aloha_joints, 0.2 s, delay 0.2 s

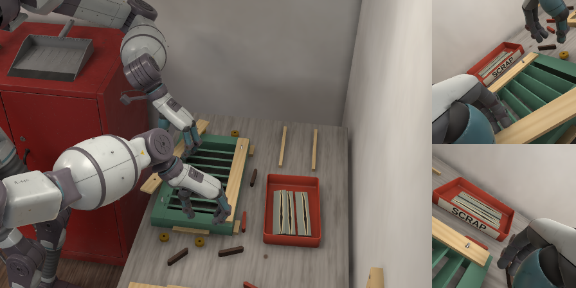R joints 100 50 -100 114 38 -62 76, 698 -150 93, 0 0 -100, 100 7 0, 46, tips 21 26 153, 34 91 155, 9 91 154. L joints 60 49 -62 132 26 -78 62, 557 94 88, 1 -5 -100, -98 20 -2, 31, tips 21 -33 153, 33 -84 154, 9 -84 155. Torso joints 496. Base. Camera 986 -1156 1167, -19 76 -63, 97 24 -1
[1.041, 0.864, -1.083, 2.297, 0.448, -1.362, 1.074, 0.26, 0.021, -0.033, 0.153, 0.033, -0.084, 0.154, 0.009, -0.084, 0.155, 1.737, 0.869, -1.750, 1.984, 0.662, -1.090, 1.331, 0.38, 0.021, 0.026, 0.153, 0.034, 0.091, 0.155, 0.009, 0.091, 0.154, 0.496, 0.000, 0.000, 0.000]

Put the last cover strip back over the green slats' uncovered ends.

[1.002, 0.706, -1.107, 2.294, 0.268, -1.635, 1.296, 0.13, 0.021, -0.045, 0.150, 0.033, -0.078, 0.153, 0.008, -0.077, 0.153, 1.686, 0.896, -1.763, 1.961, 0.613, -1.038, 1.329, 0.38, 0.022, 0.026, 0.153, 0.034, 0.092, 0.154, 0.009, 0.092, 0.154, 0.497, 0.000, 0.000, 0.000]
